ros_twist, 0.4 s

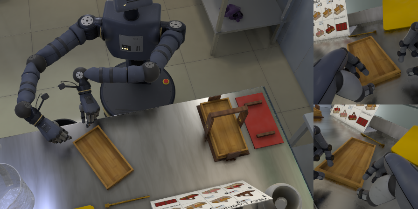R 660 -232 912, -11 47 -88, 71 65 26, 9, tips 15 30 124, 15 64 125, 6 44 74, -10 40 66, -21 39 59. L 595 -161 913, 46 -15 -88, -71 -65 -26, 9, tips 15 -30 124, 15 -65 125, 6 -44 74, -10 -40 66, -21 -39 59. Base. Camera 1293 198 2396, -48 -2 -87, -7 100 1

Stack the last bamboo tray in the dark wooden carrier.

right_twist: {linear: {x: -0.016, y: 0.048, z: 0.026}, angular: {x: 0.00, y: 0.00, z: 0.00}}
right_gripper: {position: 0.009}
right_thumb: {thumb_x: 0.000, thumb_y: 0.000, thumb_z: 0.000}
right_index: {index_x: 0.000, index_y: 0.000, index_z: 0.000}
right_middle: {middle_x: 0.000, middle_y: 0.000, middle_z: 0.000}
right_ring: {ring_x: 0.000, ring_y: 0.000, ring_z: 0.000}
right_little: {little_x: 0.000, little_y: 0.000, little_z: 0.000}
left_twist: {linear: {x: -0.016, y: 0.049, z: 0.025}, angular: {x: 0.00, y: 0.00, z: 0.00}}
left_gripper: {position: 0.009}
left_thumb: {thumb_x: 0.000, thumb_y: 0.000, thumb_z: 0.000}
left_index: {index_x: 0.000, index_y: 0.000, index_z: 0.000}
left_middle: {middle_x: 0.000, middle_y: 0.000, middle_z: 0.000}
left_ring: {ring_x: 0.000, ring_y: 0.000, ring_z: 0.000}
left_little: {little_x: 0.000, little_y: 0.000, little_z: 0.000}
cmd_vel: {linear: {x: 0.000, y: 0.000}, angular: {z: 0.000}}
